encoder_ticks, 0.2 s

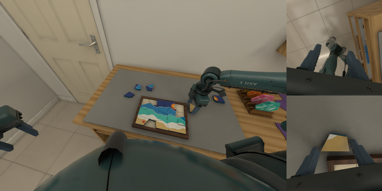R joints 93 78 -112 117 -99 73 -33, 366 -359 32, 0 0 -100, -96 28 0, 67. L joints 59 89 -55 133 -87 94 75, 304 347 148, 0 0 -100, 53 -85 0, 56. Torso joints 420. Base. Head -13 48. Camera 106 -18 487, 65 -15 -74, -22 -97 0
3102,2932,776,3376,927,2874,1667,67,2724,3065,1426,3559,1060,3112,2904,56,420,0,0,2048,1901,2593

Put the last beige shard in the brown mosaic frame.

3102,2933,777,3376,927,2874,1667,54,2724,3065,1426,3559,1060,3112,2904,56,421,0,0,2048,1901,2593
